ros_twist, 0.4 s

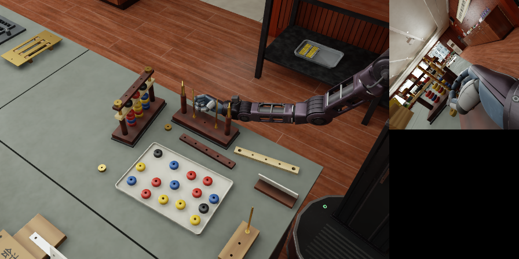R 340 -688 89, 93 -36 0, -36 -93 -3, 0, tips 15 30 91, 16 45 92, 6 37 58, -8 35 51, -18 34 46. Base. Camera 1006 22 1061, -45 -48 -75, -72 70 -1

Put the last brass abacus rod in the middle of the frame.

twist: {linear: {x: 0.000, y: 0.000, z: 0.000}, angular: {x: 0.00, y: 0.00, z: 0.00}}
gripper: {position: 0.008}
thumb: {thumb_x: 0.000, thumb_y: -0.007, thumb_z: 0.000}
index: {index_x: -0.002, index_y: 0.014, index_z: 0.000}
middle: {middle_x: 0.000, middle_y: 0.000, middle_z: 0.007}
ring: {ring_x: 0.000, ring_y: 0.000, ring_z: 0.006}
little: {little_x: -0.001, little_y: -0.003, little_z: 0.006}
cmd_vel: {linear: {x: 0.000, y: 0.000}, angular: {z: 0.000}}
